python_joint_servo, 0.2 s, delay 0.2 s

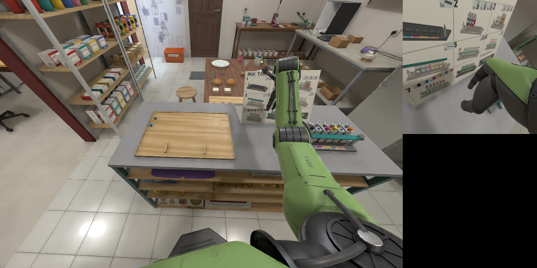R joints 58 32 61 -108 45, 596 -484 157, -10 24 -97, 30 -92 -25, 18, tips 15 24 124, 15 70 126, 6 43 74, -10 40 66. Torso joints 691. Base. Camera 127 -17 584, 65 -14 -75, -21 -98 0
arm.servo_j([1.011, 0.565, 1.070, -1.889, 0.793])
arm.gripper.move(0.018)
arm.move_thumb(0.015, 0.024, 0.124)
arm.move_index(0.015, 0.070, 0.126)
arm.move_middle(0.006, 0.043, 0.074)
arm.move_ring(-0.010, 0.040, 0.066)
torso.move(0.691)
base.move(0.000, 0.000, 0.000)

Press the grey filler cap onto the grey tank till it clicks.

arm.servo_j([1.013, 0.563, 1.067, -1.888, 0.794])
arm.move_thumb(0.015, 0.023, 0.124)
arm.move_index(0.015, 0.069, 0.125)
base.move(0.000, 0.000, 0.048)
